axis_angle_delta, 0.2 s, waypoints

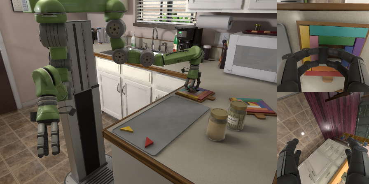R 468 -463 1090, 51 -35 -79, 72 -32 61, 126, tips 18 -74 147, 18 74 147, -18 74 147, -18 -74 147. L 481 499 998, 1 0 -100, 3 100 0, 19, tips 18 18 130, 18 -17 131, -18 -17 131, -18 17 131. Base. Camera 1008 -638 1517, -61 68 -41, 75 66 0

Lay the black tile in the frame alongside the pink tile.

right position: 0.0 0.0 0.0; index: 0.0 0.0 0.0; middle: 0.0 0.0 0.0; ring: 0.0 0.0 0.0
left position: 0.0 0.0 -0.3; gripper: 0.4; thumb: 0.0 -0.6 -0.3; index: 0.0 1.2 -0.6; middle: 0.0 1.2 -0.6; ring: 0.0 -1.3 -0.7
base: 0.0 0.0 0.0
